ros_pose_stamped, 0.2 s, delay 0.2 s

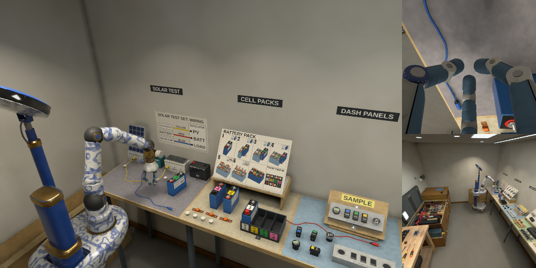R 410 -96 91, -7 -2 -100, 73 -68 -3, 15, tips 0 -16 146, 13 8 146, -13 8 147. Base. Camera -690 -1102 1114, 78 45 -44, 48 -88 -6
pose: {position: {x: 0.4104, y: -0.0955, z: 0.0910}, orientation: {x: -0.916, y: -0.400, z: 0.035, w: 0.003}}
gripper: {position: 0.0151}
thumb: {thumb_x: 0.0000, thumb_y: -0.0157, thumb_z: 0.1462}
index: {index_x: 0.0134, index_y: 0.0081, index_z: 0.1463}
middle: {middle_x: -0.0131, middle_y: 0.0080, middle_z: 0.1467}
base: {forward: 0.0000, left: 0.0000, turn_left: 0.000}

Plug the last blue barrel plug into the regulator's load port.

pose: {position: {x: 0.3497, y: -0.1629, z: 0.0675}, orientation: {x: -0.961, y: -0.278, z: 0.007, w: 0.002}}
gripper: {position: 0.0149}
thumb: {thumb_x: 0.0000, thumb_y: -0.0164, thumb_z: 0.1461}
index: {index_x: 0.0132, index_y: 0.0081, index_z: 0.1463}
middle: {middle_x: -0.0129, middle_y: 0.0080, middle_z: 0.1467}
base: {forward: 0.0001, left: 0.0001, turn_left: 0.000}
